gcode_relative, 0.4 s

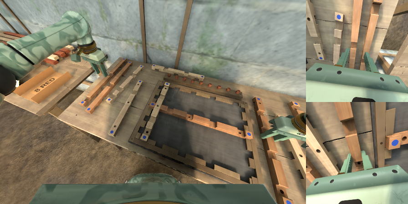R 316 -499 10, 0 0 -100, 35 94 0, 28. L 629 275 103, 0 0 -100, 45 89 0, 44. Base. Head 0 54. Camera 182 0 453, 59 0 -81, 0 -100 0

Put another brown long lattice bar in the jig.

T1 G91 G1 X0.6 Y0.6 Z22.4 A0.0 B0.0 C0.0 S0.3
